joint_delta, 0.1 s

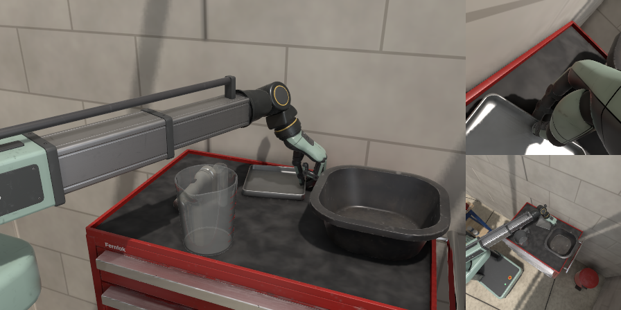R joints -67 90 193 189 153 71 -121, 438 759 17, -9 -2 -100, 97 22 -9, 0, tips 15 41 124, 23 54 125, 8 54 125, -10 40 63. Torso joints 686. Camera 649 -219 525, -35 84 -40, 92 38 0

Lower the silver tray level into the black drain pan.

R494509497497480502506500t504527486i498487494m498488494r500500498
